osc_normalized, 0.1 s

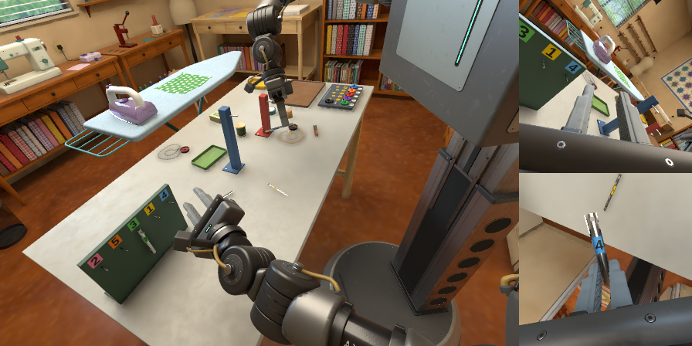R 375 -206 200, -12 54 -83, -17 -84 -52, 11. L 614 82 213, 52 -85 -2, -67 -43 60, 29. Base. Camera 462 474 597, 1 -76 -65, -99 8 -11

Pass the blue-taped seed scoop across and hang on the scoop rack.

[0.056, 0.105, 0.078, 0.098, -0.031, 0.051, 1.00, -0.071, -0.026, 0.071, -0.065, 0.073, -0.067, 0.48, 0.000, 0.000, 0.000]
